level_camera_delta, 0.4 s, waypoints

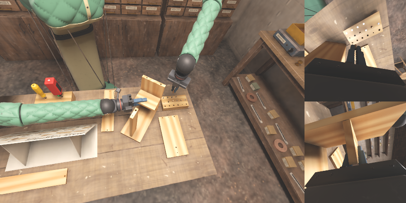R 51 710 426, 97 0 25, 0 -100 0, 16. L 221 687 503, 0 100 0, 87 0 -49, 6. Base. Camera 868, 11 85 51, 99 -13 0

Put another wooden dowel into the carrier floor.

R500501500500500500484 L448368475501500500494 B500500500
